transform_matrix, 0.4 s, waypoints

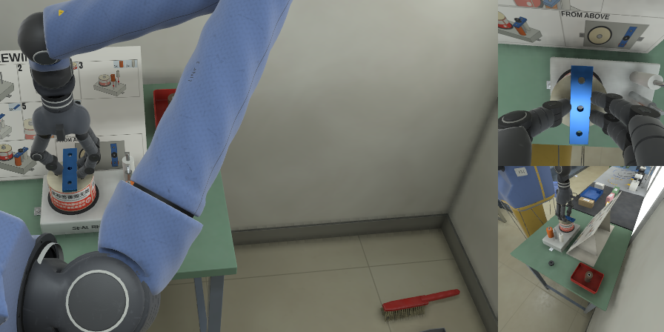R 526 -10 138, 0 -1 -100, 28 -96 1, 24, tips 0 -25 176, 15 22 178, -15 22 178. Camera -440 -446 1203, 70 4 -71, 12 -99 7
matrix: 0.961 0.276 0.000 0.526 0.275 -0.961 -0.007 -0.010 -0.002 0.007 -1.000 0.138; gripper: 0.024; thumb: 0.000 -0.025 0.176; index: 0.015 0.022 0.178; middle: -0.015 0.022 0.178

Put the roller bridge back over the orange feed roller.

matrix: 0.961 0.276 0.000 0.527 0.276 -0.961 -0.007 -0.010 -0.002 0.007 -1.000 0.146; gripper: 0.010; thumb: 0.000 -0.009 0.170; index: 0.015 0.008 0.173; middle: -0.015 0.010 0.173
